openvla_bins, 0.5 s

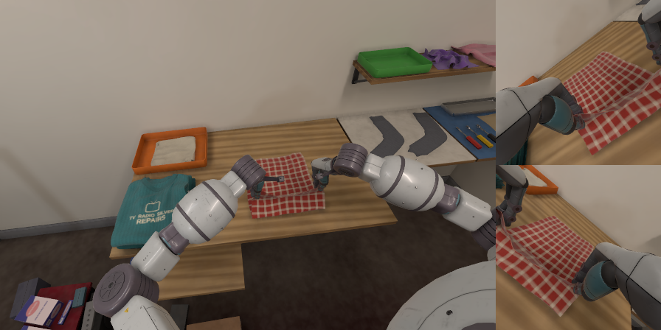R 282 83 1005, 9 74 66, -25 -63 74, 0, tips 19 51 153, 30 64 155, 4 60 154. L 35 111 999, 7 75 66, 2 66 -75, 0, tips 23 -50 154, 31 -67 156, 7 -58 153. Base. Camera 1660, -6 -71 -71

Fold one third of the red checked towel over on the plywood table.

126 116 157 95 136 123 0 128 128 128 128 128 128 128 128 128 126 116 157 93 130 129 0 128 128 128 128 128 128 128 128 128 128 128 128
